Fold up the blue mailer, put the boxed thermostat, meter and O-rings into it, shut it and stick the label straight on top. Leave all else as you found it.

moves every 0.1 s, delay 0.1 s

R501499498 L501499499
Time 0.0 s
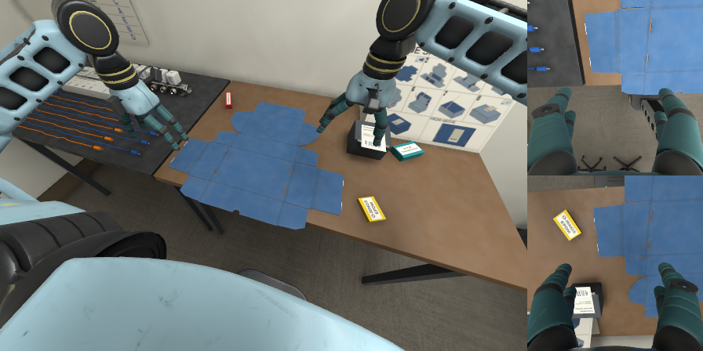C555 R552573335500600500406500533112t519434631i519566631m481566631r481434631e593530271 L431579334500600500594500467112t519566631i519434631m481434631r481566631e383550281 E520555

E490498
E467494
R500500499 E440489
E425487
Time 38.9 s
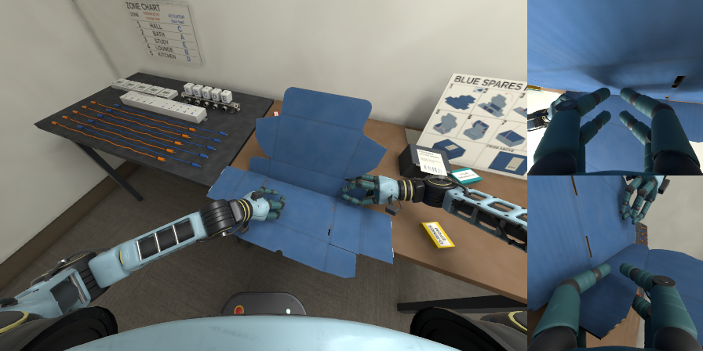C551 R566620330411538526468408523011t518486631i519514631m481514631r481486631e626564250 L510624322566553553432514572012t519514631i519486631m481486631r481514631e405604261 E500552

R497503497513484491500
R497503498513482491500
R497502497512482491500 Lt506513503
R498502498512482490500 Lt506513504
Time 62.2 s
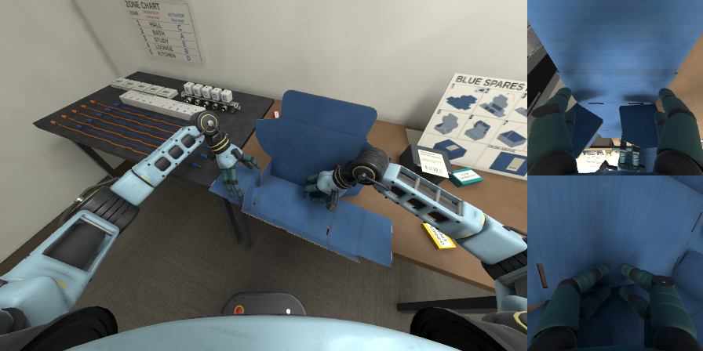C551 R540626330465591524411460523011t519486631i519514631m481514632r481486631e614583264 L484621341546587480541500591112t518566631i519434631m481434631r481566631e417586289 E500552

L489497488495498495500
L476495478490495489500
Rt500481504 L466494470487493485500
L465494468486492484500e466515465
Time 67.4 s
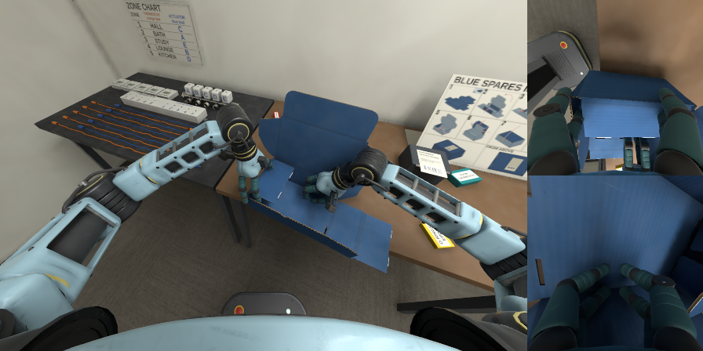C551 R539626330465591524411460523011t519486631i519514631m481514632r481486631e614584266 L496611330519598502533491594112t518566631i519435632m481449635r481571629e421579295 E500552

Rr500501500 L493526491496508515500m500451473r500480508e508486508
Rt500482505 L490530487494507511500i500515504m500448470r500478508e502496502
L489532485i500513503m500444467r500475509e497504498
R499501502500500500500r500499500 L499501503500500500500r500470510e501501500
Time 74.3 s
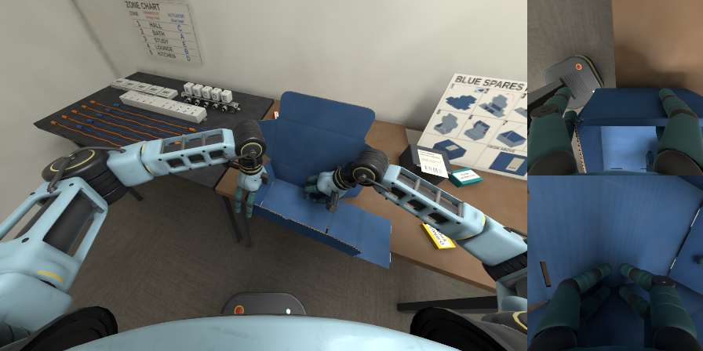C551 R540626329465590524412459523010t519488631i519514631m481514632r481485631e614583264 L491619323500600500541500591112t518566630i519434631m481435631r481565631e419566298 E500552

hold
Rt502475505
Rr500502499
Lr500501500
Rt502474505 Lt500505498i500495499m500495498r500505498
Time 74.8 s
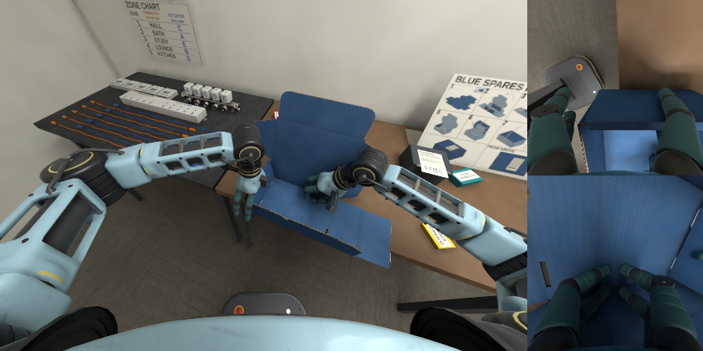C551 R540626329465590524412459523010t519488631i519514631m481514632r481485631e614583264 L491620322500600500541500591112t518566631i519434631m481434631r481566631e418567298 E500552

Rr500502499 Lt500514493i500486493m500486493r500514493
Lt500522486i500477486m500477486r500522486
Lt500522484i500477484m500477484r500525483
Rt502474504 Lm500484487
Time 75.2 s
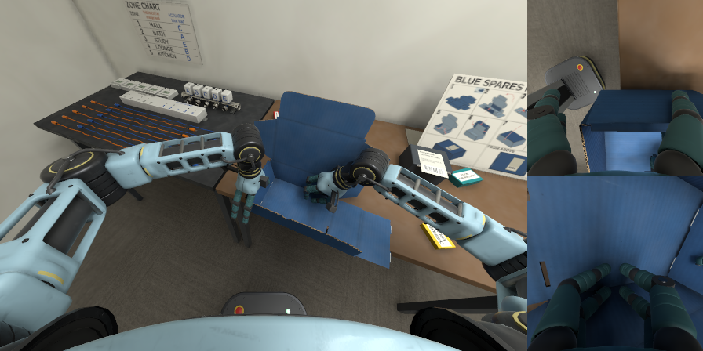C551 R540626330465590524412459523010t519487631i519514631m481514632r481486631e614583264 L491620322500600500541500591112t518584622i519417622m481417623r481580624e418567298 E500552

Li500492493r500511491
Rt502473504r500501500 Lr500507494
Lr500505494
Lr500505495
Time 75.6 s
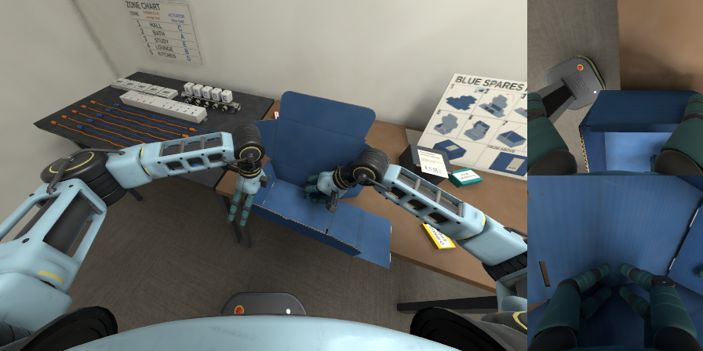C551 R540626330465590524412459523011t519487631i519514631m481514632r481487631e615583264 L491620322500600499541501591112t518594613i519406613m481407614r481593614e419567298 E500552

hold
hold
L498507496r500502497
L496513493
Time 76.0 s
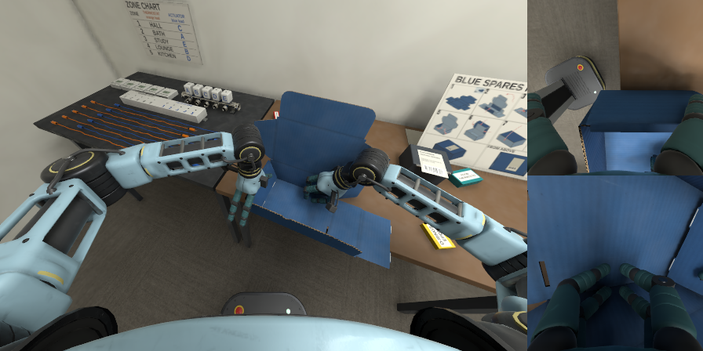C551 R540626330465590524412459523011t519487631i519514631m481514632r481487631e614583264 L491620322500600500542501591112t518594613i519406613m481408614r481596612e419567298 E500552

Rt502473504r500500501 L495517490
R501510497500500499500 L495518489499499500500r500501498
L496518492499499501500
L497517495500499503500
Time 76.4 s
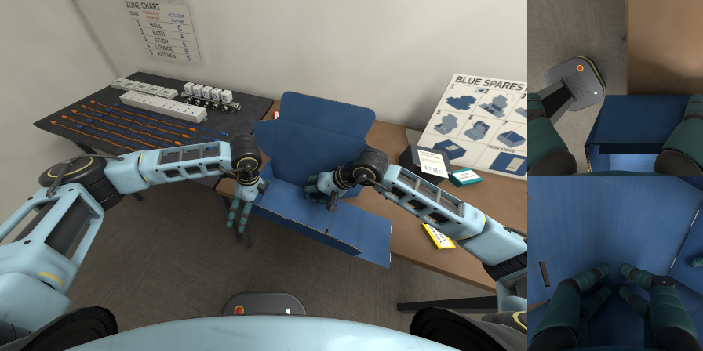C551 R540626330465590524412459523011t519487631i519514631m481514632r481487631e615583264 L489625319500600500541500591112t518594613i519406613m481408614r481593614e417569296 E500552

L496514499503499509500r500505495
Rr500499500 L495509501506499515500r500506494
L494502502507499516500r500506494
Rt502472504 L495497502506499514500r500505494
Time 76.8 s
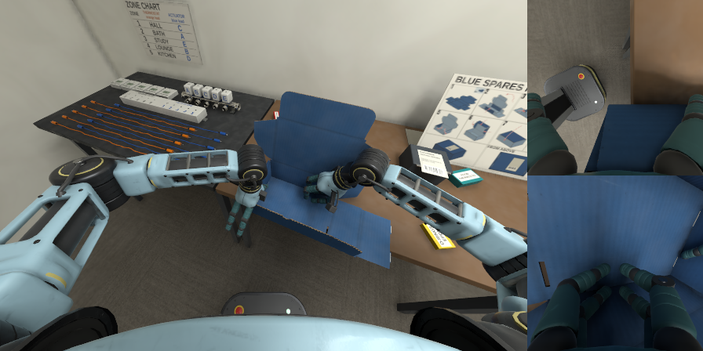C551 R540626330465590524412459523011t519487631i519514631m481514632r481487632e615583264 L488629319491600504541500591112t518594613i519406613m481408614r481593614e419570297 E500552

L496493502504499512500r500505494
Rr500499500 L496491503504499511500r500506494
L496491502504498509500r500507493
L497492502504497507500t501501499m500497498r500507493e508490504
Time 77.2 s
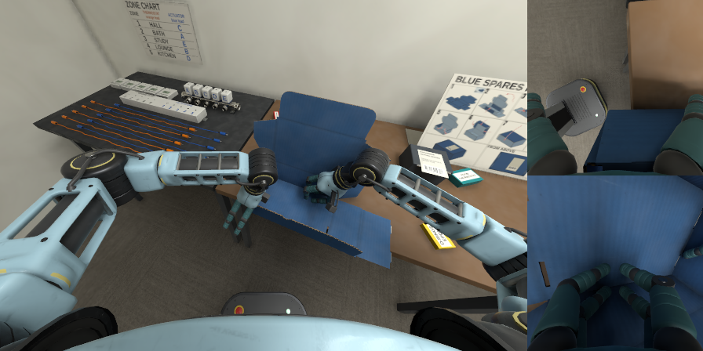C551 R540626329465590524412459523011t519487631i519514631m481514632r481487631e615583264 L485628319475596510543502590112t518594613i519406613m481408614r481594613e424568299 E500552

R501511498 Lm500498498r500506493e506491503
hold
Rr500498500 L500498502502494499500t500501499r500505494
L501500501501492495500r500505494e497497500
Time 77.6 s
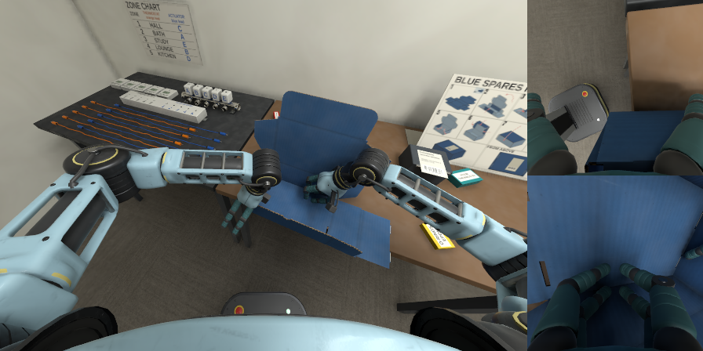C551 R540626330465590524412459523011t519487631i519514631m481514632r481487631e614583264 L485627319471595511544503590112t519594613i519406613m481407614r481595613e426566300 E500552

Rt502472504 L503503501499489491500
Rt502472503 L504504500498487489500t500501499
L503505499498486488500r500505493
Rt502472503 L502504499498487489500r500505493
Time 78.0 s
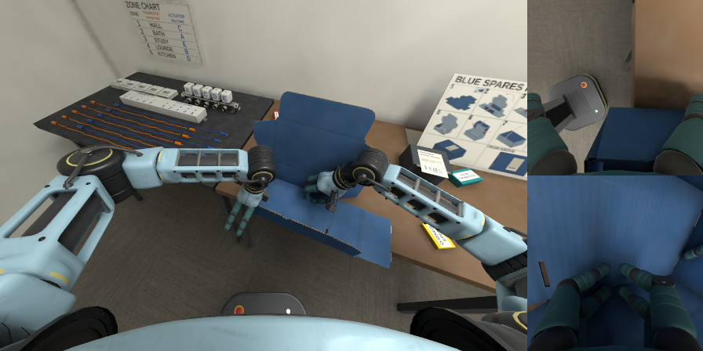C551 R539626330465590524412459523012t519486631i519514631m481514632r481486631e614584264 L487628319480598505537503593112t519595612i519406613m481407614r481594613e424566300 E500552

L500505500499490492500t499501499r500505492
Rt501472504 L498506501499493495500r500506491
L498508501499495496500m500497498r500506491
L499511501498496496500r500506490
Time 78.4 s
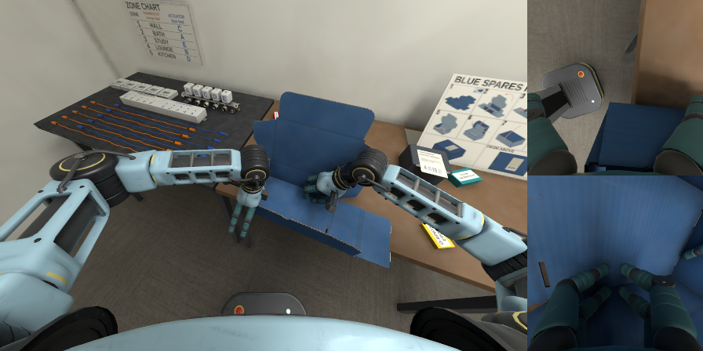C551 R539626330465590524412459523012t519486630i519514631m481514632r481486631e614584265 L488630318489599503532501595112t518595612i519406613m481407614r481594613e420568299 E500552

R501510498 L500512502498496495500t500499500m500498498r500505490
L500513502497496496500r500505491
L499513501497497497500r500505490
Rt501473505 Lt500504497r500505490
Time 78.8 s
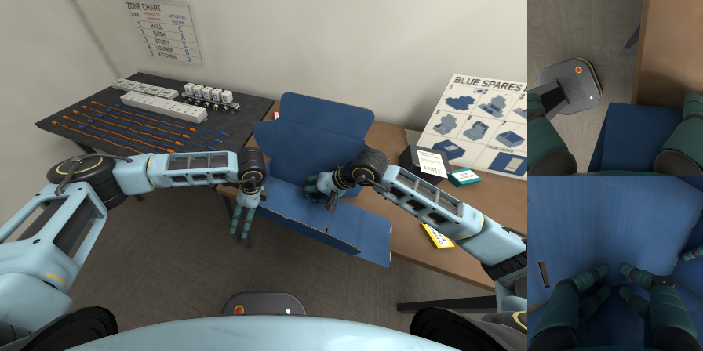C551 R540626330465590525412459523012t519485631i519514631m481514632r481486631e614584265 L489631319493600503531499595112t518591616i519406613m481404612r481597611e419569298 E500552

Rr500501500 Lm500501500r500505490
Lr500505490
Lm500501500r500505490
Rt502473504 Lr500504491
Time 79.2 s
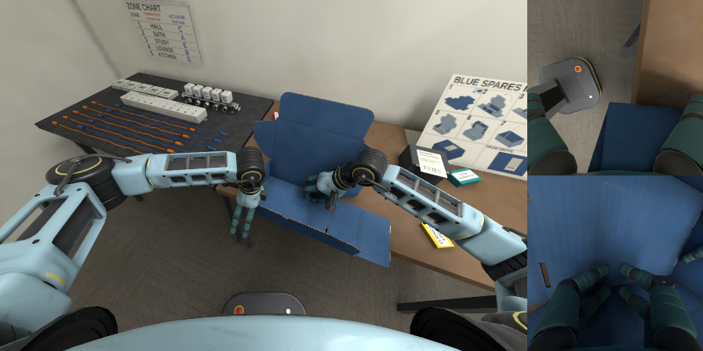C551 R539626330465590525412459523012t518486631i519514631m481514632r481486631e614584265 L489631319495600503531498595112t518595613i519406613m481408614r481599608e418569298 E500552

L497508502498501503500r500504491
Rt502474504 L496505503499505506500m500495496r500504491
L495502503500508508500m500494495r500504491
L496498503501508509500m500495495r500504491
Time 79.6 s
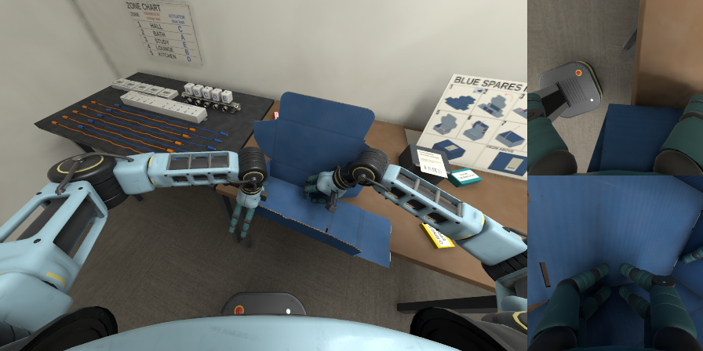C551 R540626330465590524412459523012t519486631i519514631m481514632r481486631e614584265 L488631319490599505535499594112t518595613i519406613m481406613r481600607e419568298 E500552

L496495503501505510500t501499500r500504491
L497493502502503510500m500499499r500504491
L497491502503501510500r500504491
L497490502504500509500t500502498m500499498r500504491
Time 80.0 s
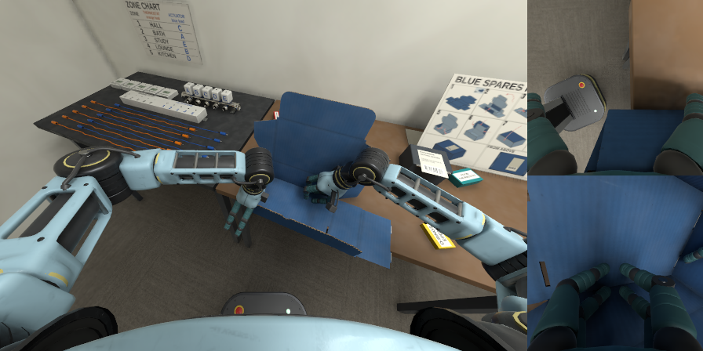C551 R540626330465591524412460523012t519486631i519514631m481514632r481486631e615583264 L486629319479598508541501591112t519591615i519406613m481404611r481600607e423566299 E500552

L498492501504499508500t500504496m500501500r500504491
Rt500475505 L498494501503499506500t500505496m500501501r500504491
Lt500505495m500498498r500504491
Lt500504496r500504491
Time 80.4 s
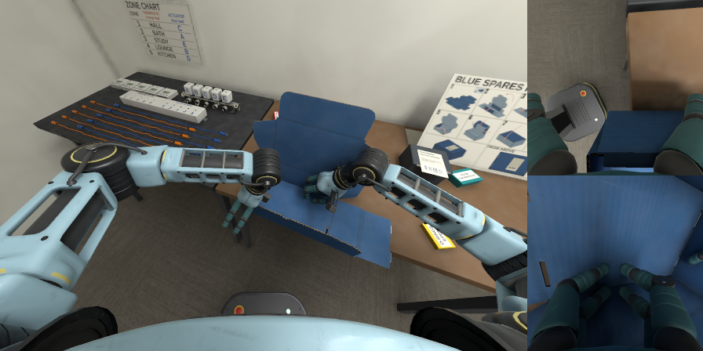C551 R540626329465591524412459523012t519486631i519514631m481514632r481486631e614583264 L485627320471595511542502591112t519593614i519406613m481408615r481600607e426564301 E500552

Rt500475504 L500499500500496497500m500499499r500504491
L501501500499494494500r500504492
L503504499498491490500r500504492
L503506498497489488500t499503497r500504492
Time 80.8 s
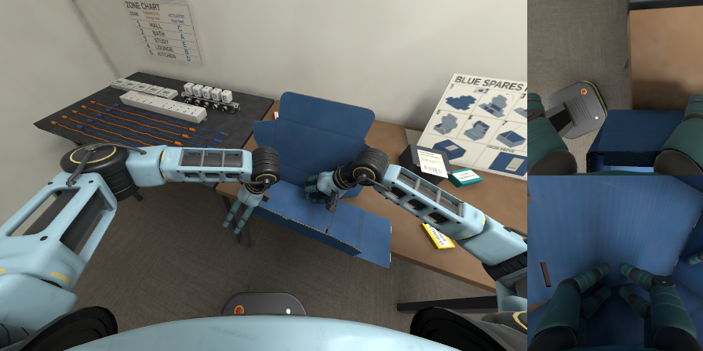C551 R540626329465590524412459523012t518486632i519514631m481514632r481486631e614583264 L485627319474596509540502592112t519594613i519406613m481407614r481600607e426564301 E500552

L503507498497488488500r500504492
L501507499496489489500r500504492
L500507500497492492500r500504492
L498508501498494495500r500503492
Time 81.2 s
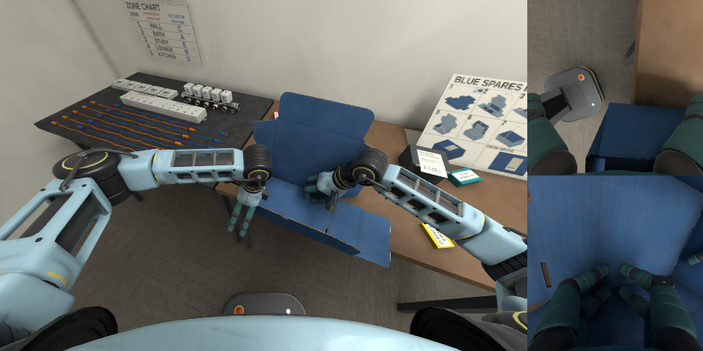C551 R539626330464590524412459523011t518486632i519514631m481514632r481486631e614584265 L487628319485599505533501594112t518595612i519406613m481407614r481600607e422567299 E500552

Rt501475503 L498510501498496496500r500503492
L498512501497496496500t501500500r500503492
L499514501496497496500t501499501r500503492
L499514500496497496500r500503492
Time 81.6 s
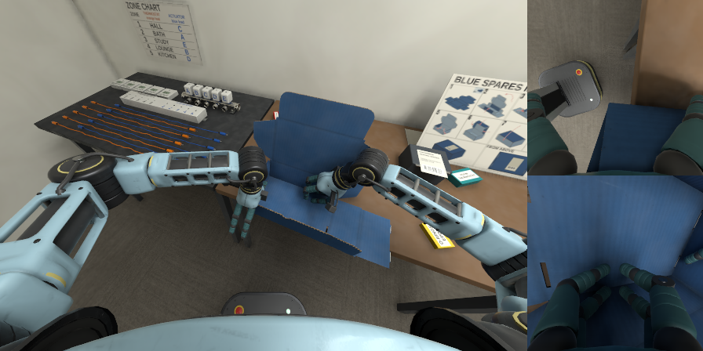C551 R539626330465590524412459523011t518486631i519514631m481514632r481486631e614584265 L488630319491600504532499595112t518595612i519406613m481407614r481600607e419569298 E500552

L499513500m500498499r500503492
Lr500503492
Rt502475504 Lm500499499r500503492
Lr500503492
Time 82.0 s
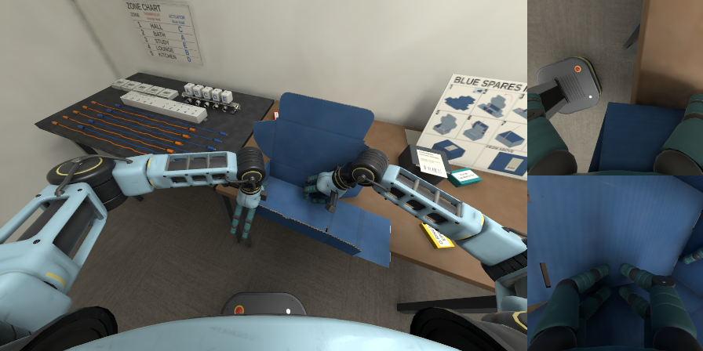C551 R540626330465590524412459523012t518486631i519514631m481514632r481486631e614584265 L489631319495600504531498595112t519594613i519406613m481405612r481600607e418569298 E500552

Lr500503492
R500501502500500500500 Lr500503492
Lm500501500r500503492
Rt501477504 Lr500503492
Rt500481503 Lr500503492
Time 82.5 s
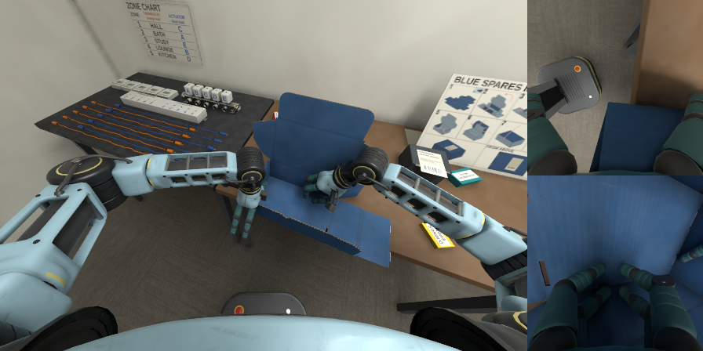C551 R539625330464590524412459524018t520480632i519514631m481514632r481486631e614584265 L489631319495600504530498595112t519594613i519406613m481405613r481600607e418569298 E500552

Rt500483503 Lr500503492
R500501501500500500500t499485503 Lr500503492
Rt499487502 Lr500503492
Rt499489502 Lm500496497r500503492
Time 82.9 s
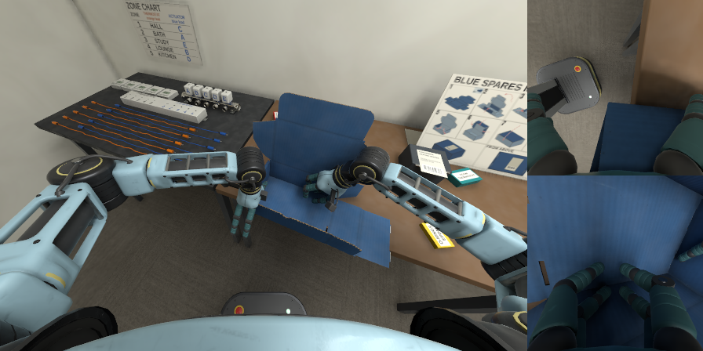C551 R539624330464590524412458524020t519477634i519514631m481514632r481486631e614584265 L489631319494600503530498595112t519594613i519406613m481409616r481600607e418569298 E500552

Rt499493501 Lr500503492
Rt499495501 Lr500503492
R499501501500500500500t499497500 Lr500503492
Rt499499500 Lr500503492
Rt500501500 Lr500503492
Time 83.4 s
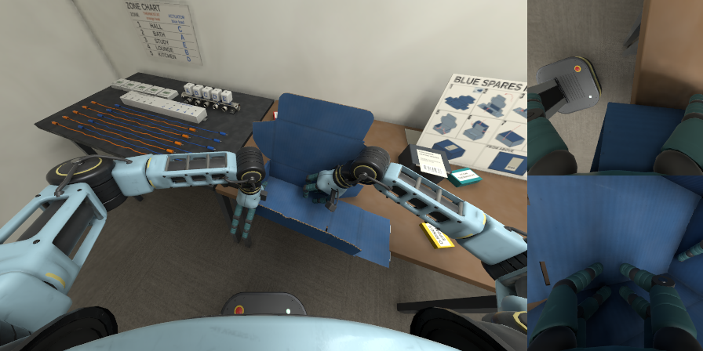C551 R539624330463590524413458524021t518476634i519514631m481514632r481486631e614583265 L489631319495600503530498595112t519594613i519406613m481405613r481600607e418569298 E500552

Rt500503499 Lr500503492
Rt500495498i500509500m500509500r500491500 L497505500496500499500t500491507i500509507m500510507r500489507
R499500501t500483497i500521500m500521500r500479500 L497488501496503498500t500487509i500513509m500514509r500483513
R499500501t500472497i500531500m500531500r500469500 L498469501495506497500t500488508i500513508r500484511
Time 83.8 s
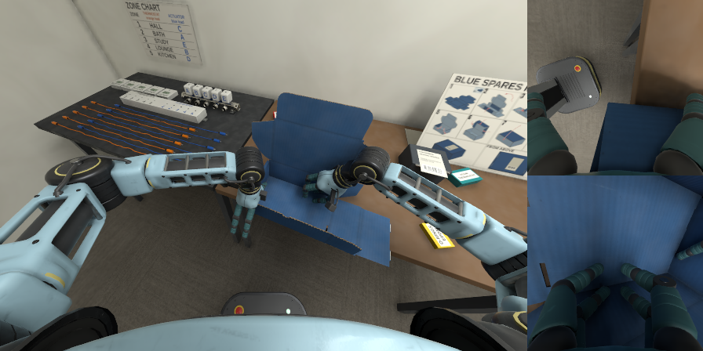C551 R539624330463590524413458524026t518475632i519518631m481518632r481482631e614583265 L488631318495600503531499595112t519590617i519410616m481410617r481592615e417569297 E500552

Rt500467496i500528499m500528499r500469499 L499452501496509496500t500489506i500511507m500511507r500487508
R502498496500500498500t500469496i500519499r500472498 L500449499497508496500t500490506i500510506m500511507r500488508
R507489488501501497500t501473496r500478497 L502463500498505496500t500488508i500512508m500512508r500488508
R512479480503501499500t501479497r500484498 L503480502498502497500t500488507i500513507m500513507r500489507
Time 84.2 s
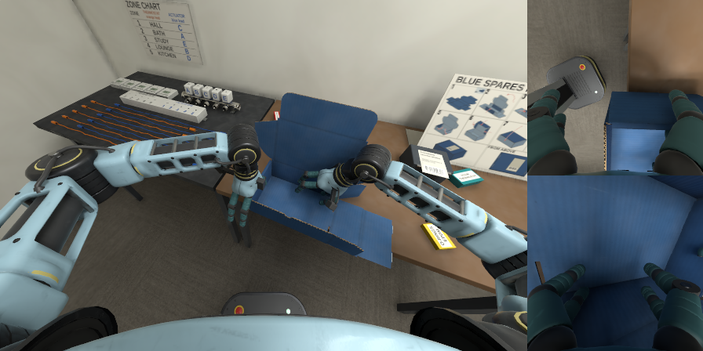C551 R539622329465590524412459524083t518448629i519548631m481547631r481450631e615583265 L489616318500600499539501592112t519575626i519424625m481424626r481575626e416564297 E500552

R517472472506496504500t501494499m500502500r500498500 L504490503498500497500t500487504i500513505m500513504r500488504
R520471466508490506500t500511503r500506501 L503493503498499497500t500486501i500513502m500513502r500487502
R521476465510484507500t500515504r500509502 L503493502498498497500t500488500i500512501m500513501r500488501
R520482469511482506500 L503494503498498497500t500489500i500512500m500512500r500488500
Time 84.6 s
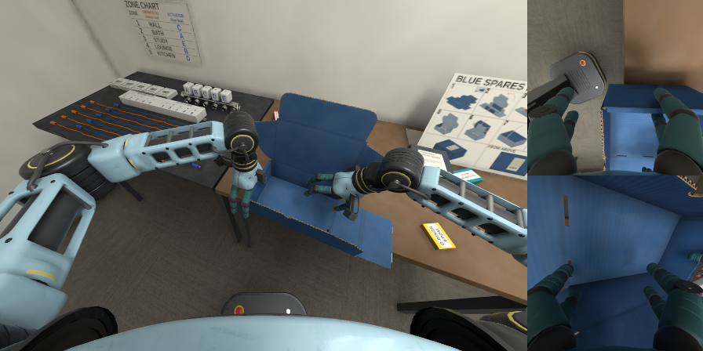C551 R545613320460587529412454516093t519441629i519550631m481550631r481445630e622573255 L490612319503600497540501592102t519557631i519439631m481440631r481560631e415562297 E500552

R519486475511481504500t500506501 L503494503498498497500t500489500i500512500m500512500r500489500
R518489480512481502500 L503494504499499496500t500489500i500511500m500512500r500489500
R518491484512481500500r500501500 L502494504499499496500t500489500i500512500m500512500r500489500
R518492486512481500500 L502494503499499496500t500489500i500512500m500512500r500489500
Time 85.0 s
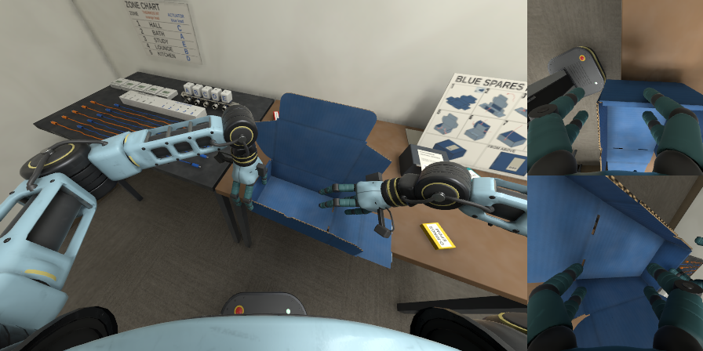C551 R551609312450581530414450493084t519450631i519550631m481550631r481449631e628545241 L491610321507600495538502592078t519545631i519452631m481452631r481549631e415562297 E500552

R518494488513481499500 L503494503498499497500t500489500i500511500m500512500r500489500
R517495489514482498500 L503494503498499497500t500488500i500512500m500512500r500489500
R516496490514483497500 L503494503499498497500t500488500i500512500m500512500r500488500
R515496490514483496500 L503494503499498497500t500488500i500512500m500512500r500488500
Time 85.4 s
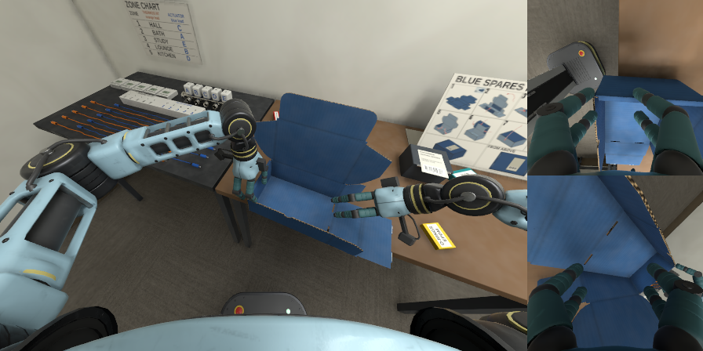C551 R558607307443577531419455463084t519450631i519550631m481550631r481450631e625533232 L492607322511599493537503593046t519529631i519467631m481468631r481534631e416562297 E500552

R515496491514483496500 L503494503499498497500i500512500m500513500r500487500
R515496491514483496500 L503493503498499496500t500494500i500511500m500506500r500488500
R516496491514483496500 L503493503498499496500t500496500i500506500m500506500r500494500
R515496491514482496500 L503493503499499496500t500497499i500503499m500504499r500497499
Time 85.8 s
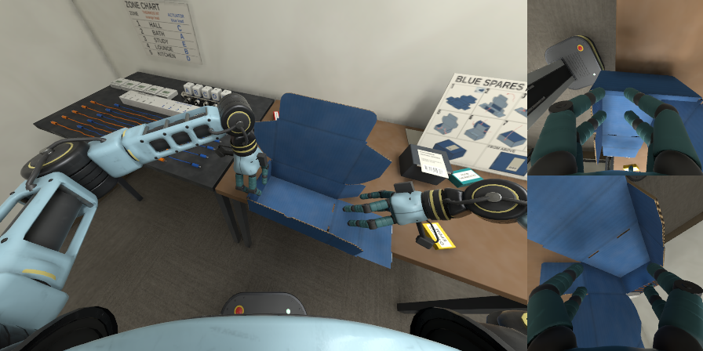C551 R564605305440574532427467440084t519450631i519550631m481550631r481450631e624531224 L494605324516598491535503594022t519519631i519480631m481480631r481520632e416562298 E500552

R515496490514482496500 L503494504499499497500t500488495i500517493m500518493r500483493
R515497490514482496500 L502494504499499497500t500499500i500502500m500502500r500498500
R515497491514483496500 L502494503498499497500
R513497492512484497500 L502494503498498497500m500493503
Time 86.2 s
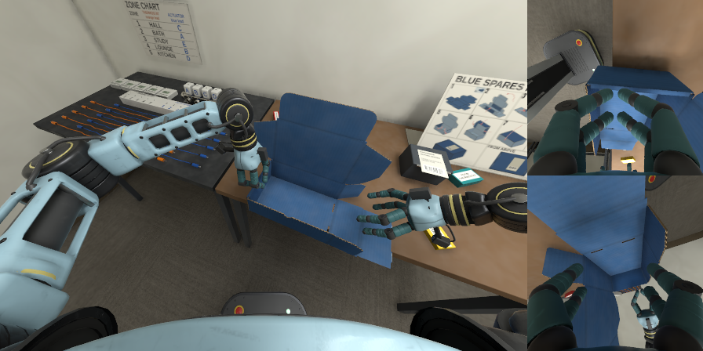C551 R569604302437571531441482421084t519450631i519550631m481550631r481450631e623533218 L495603325520598490534503594008t519513630i519488629m481489629r481512629e416562298 E500552

R508497494508490498500 L501496501499499498500r500503501
Lt500501500
hold
R499500499
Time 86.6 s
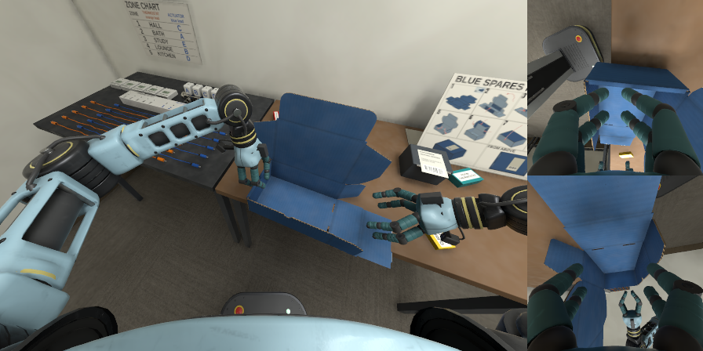C551 R572603300434569530450490414084t519450631i519550631m481550631r481450631e622534215 L496602326522597489533504594016t519516631i519484631m481484631r481516631e416562298 E500552

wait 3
R500499498
R500499497 L498499499
hold
hold
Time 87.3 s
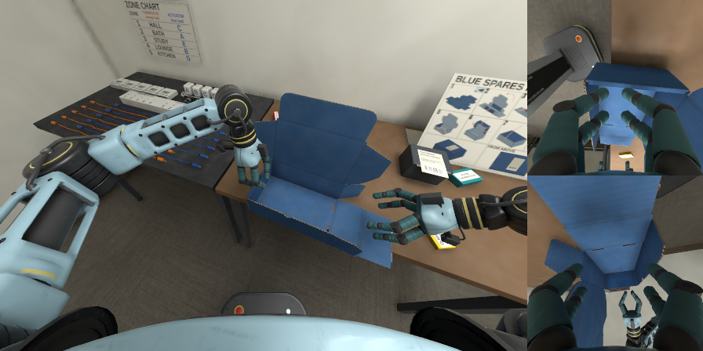C551 R572603300434569530450490414084t519450631i519550631m481550631r481450631e622534214 L496602326522597489533504594016t519516631i519484631m481484631r481516631e416562298 E500552

hold
L499500499
R499499500500499499500 B500500499
L498500499500499500500 B500501498
R498499501500499500500 L497500499 B500501497
R498499502500499500500 L496500499500499500500 B499502495
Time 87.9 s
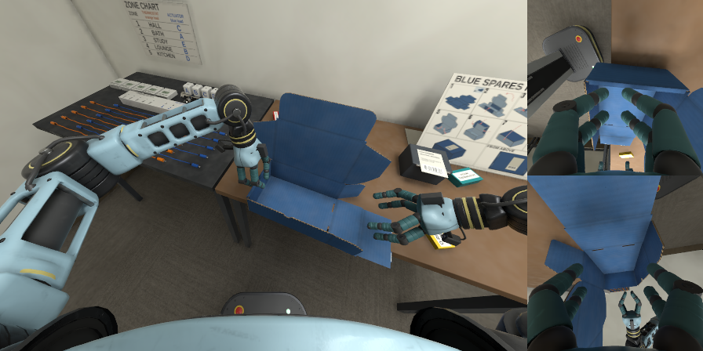C551 R572603300435570529451491413084t519450631i519550631m481550631r481450631e622534215 L495602326522597489533504594016t519516631i519484631m481484631r481516631e416561298 E500552

R498499504500499500500 L496500499500499500500 B499502494
R498499504500498500500 L496499499500498500500 B500503493
R497500505500498500500 L495499499500498500500 B500503491
R496500507500498500500 L494500500500497500500 B499504490
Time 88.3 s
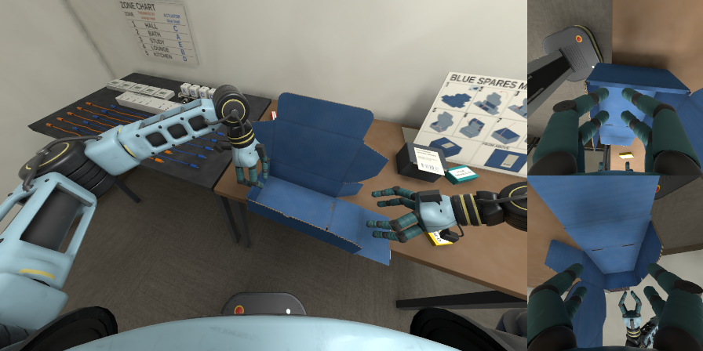C551 R572603301434570528452490413084t519450631i519550631m481550631r481450631e623535217 L494602326522597489531504595016t519516631i519484631m481484631r481516631e415562298 E500552

R496500507500497500500 L494500500500497500500 B499504489
R495499507500497500500 L493499499500497500500 B499505488
R496499509500497500500 L493499499500497500500 B499505486
R495499510500497500500 L492500499500496500500 B499506485
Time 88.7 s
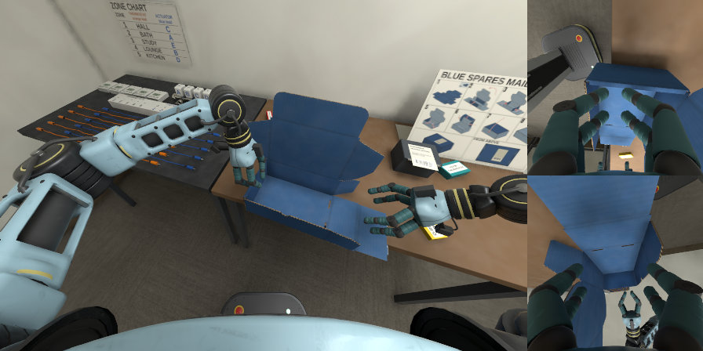C551 R571603303433570526455490411084t519450631i519550631m481550631r481450631e624537219 L493602326522597490528504596016t519516631i519484631m481484631r481516631e414562297 E500552

R495499511501496500500 L491500499500496500500 B499506484
R493499511501496500500 L490500500500496500500 B499506483
R493499511501496500500 L490499499500496500500 B499506483
R493500512500495499500 L491499499500495500500 B499507482
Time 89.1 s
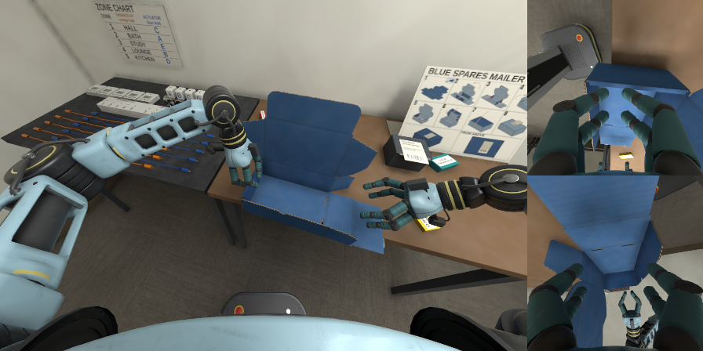C551 R569603308432569523459490409084t519450631i519550631m481550631r481450631e626540225 L490602326523597491523504597016t519516631i519484631m481484631r481516631e411562295 E500552

R493500513500495499500 L490499499500495500500 B498508480
R492499513500495500500 L489500499500495500500 B498508479
R492499513500495500500 L488499498500495500500 B499508479
R491499514501495500500 L488499498500495500500 B499508479
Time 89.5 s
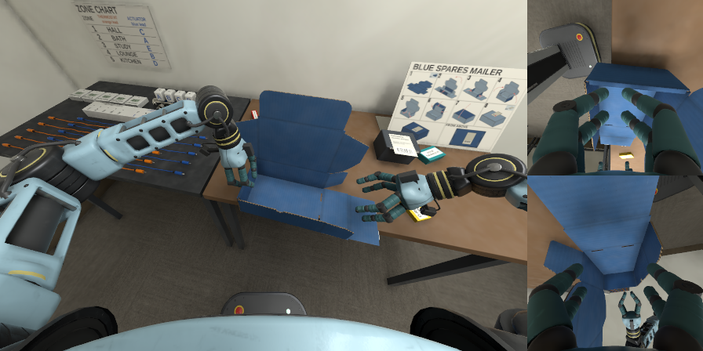C551 R567603312431570518465490407084t519450631i519550631m481550631r481450631e628544232 L487602326523597492517504598016t519516631i519484631m481484631r481516631e408562294 E500552

R491500515501495500500 L488500499500494500500 B498508478
R490499515501495500500 L488500498500494500500 B498508477
R490499514500494500500 L488499497500494500500 B499509477
R489499514500494500500 L487500497500494500500 B499509476
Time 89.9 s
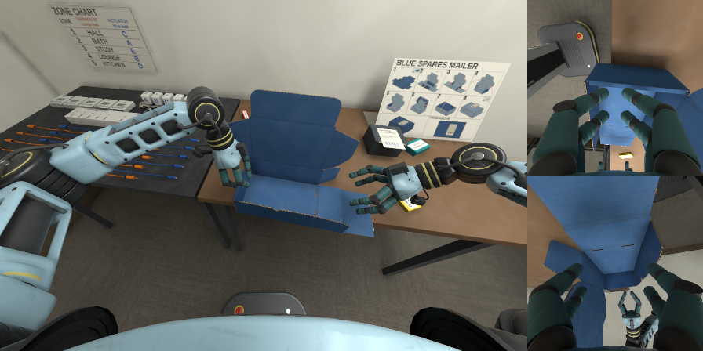C551 R564603317430570514471490405084t519450631i519550631m481550631r481450631e628549239 L483602326524597494511503599016t519516631i519484631m481484631r481516631e404562291 E500552

R488499515500494500500 L487500497500494500500 B498509476
R488499515500494500500 L487500497500494500500 B498509476
R488499514501494500500 L488499496500494500500 B498509476
R488499515501495500500 L488500496500494500500 B498509475
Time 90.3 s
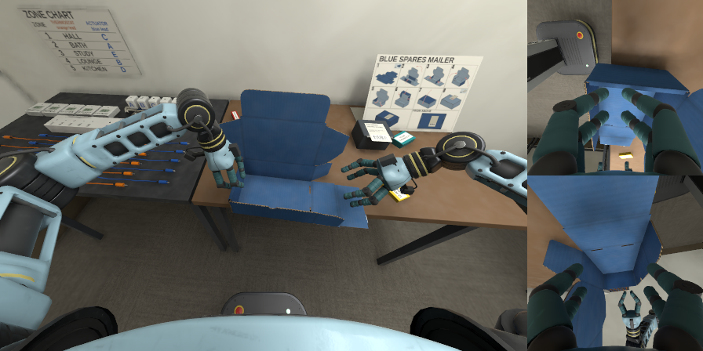C551 R560603323428569508479490403084t519450631i519550631m481550631r481450631e627555247 L479602325524597496503503600016t519516631i519484631m481484631r481516631e401562289 E500552

R487499515501495499500 L488500496500494500500 B498510475
R487499514500494499500 L487500496500494500500 B499510476
R486500513500494500500 L487499496500494500500 B499509476
R487500513500494500500 L488499496500494500500 B498509476
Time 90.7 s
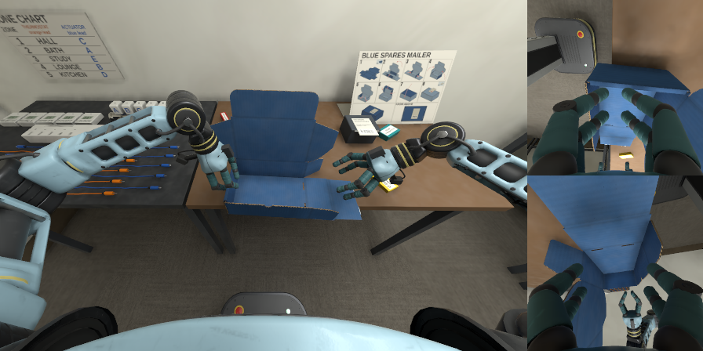C551 R556603328428570503486490401084t519450631i519550631m481550631r481450631e625561256 L474602324524597498496503600016t519516631i519484631m481484631r481516631e397562286 E500552

R488500513500494500500 L489499496500494500500 B498509476
R487499512501494500500 L488499495500494500500 B499509477
R486499512501495500500 L488500495500494500500 B499508477
R486500512500495500500 L489500495499494500500 B498508478
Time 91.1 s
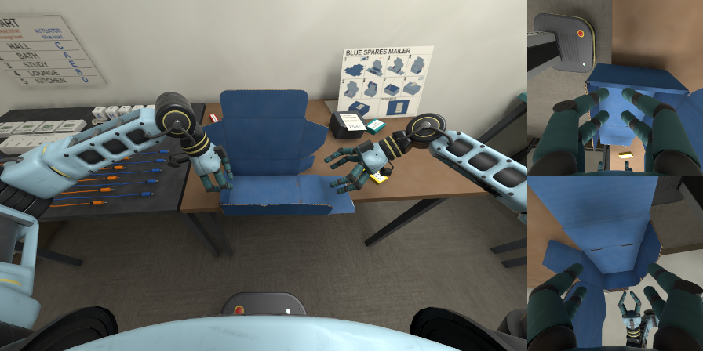C551 R552603332428569498493490401084t519450631i519550631m481550631r481450631e621565263 L471602323524597500489503599016t519516631i519484631m481484631r481516631e393561283 E500552

R487499511500495500500 L490500495499495500500 B498508479
R487499510500495500500e488503520 L490500494500495500500 B499508479
R487499510501495500500 L490500495500495500500 B499508479
R488499510501495500500 L491500496500495500500 B498507480
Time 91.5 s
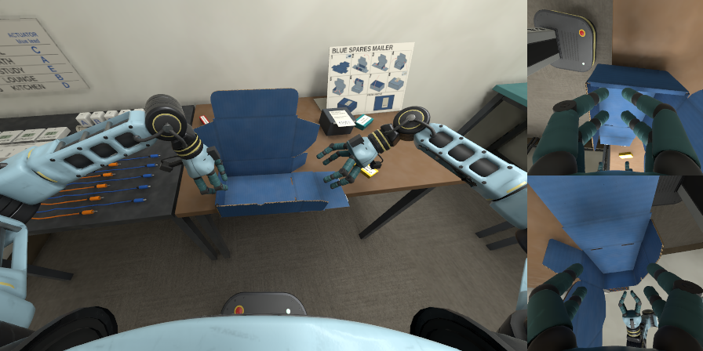C551 R548603336428569493500490401084t519450631i519550631m481550631r481450631e617567270 L467602322524597501482503598016t519516631i519484631m481484631r481516631e390561280 E500552

R488499508501495500500 L491499495500495500500 B498507482
R489499507500496499500 L492499494500495500500 B499507483
R489500507500496499500 L492499495500496500500 B499506483
R490500507500496500500 L492500496500496500500 B499506484
